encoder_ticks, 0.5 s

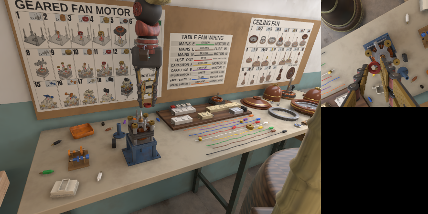R joints -48 10 31 92 -1 46 49, 400 410 227, 0 -1 -100, 0 100 -1, 26. Torso joints 273. Camera -174 368 459, 91 -1 -41, 1 -100 4
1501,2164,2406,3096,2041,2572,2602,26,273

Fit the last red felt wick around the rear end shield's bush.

1479,2186,2402,3074,2047,2575,2579,15,273
